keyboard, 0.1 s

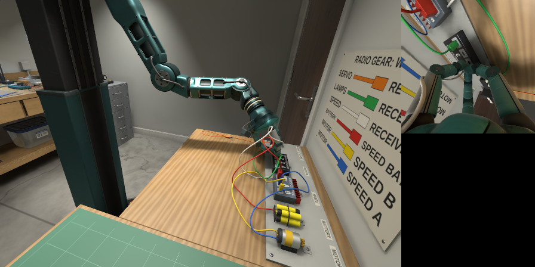R 264 301 530, 48 86 -17, -13 26 96, 1, tips 0 -13 152, 0 0 146, -11 7 153. Base. Camera 353, 2 42 91, 100 -5 0

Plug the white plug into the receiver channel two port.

> f2 x1
